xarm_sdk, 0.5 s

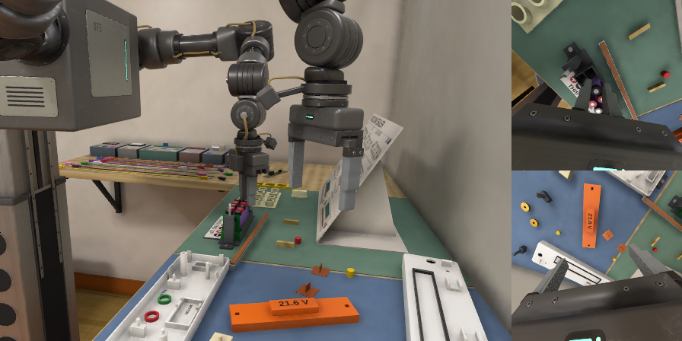R 571 -321 193, 0 0 -100, -50 86 -1, 110. L 447 14 66, 1 -1 -100, 60 -80 2, 21. Camera 494 -833 337, -3 97 -23, 100 4 3
right.set_servo_cartesian([570.6, -320.9, 192.7, -179.7, 0.0, -149.7])
right.set_gripper_position(850)
left.set_servo_cartesian([447.5, 13.6, 66.5, 179.1, 0.0, 36.7])
left.set_gripper_position(159)

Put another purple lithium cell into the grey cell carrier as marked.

right.set_servo_cartesian([570.4, -320.8, 192.9, -179.7, 0.0, -149.7])
left.set_servo_cartesian([445.1, 86.5, 125.4, 180.3, -0.1, 50.3])
left.set_gripper_position(228)
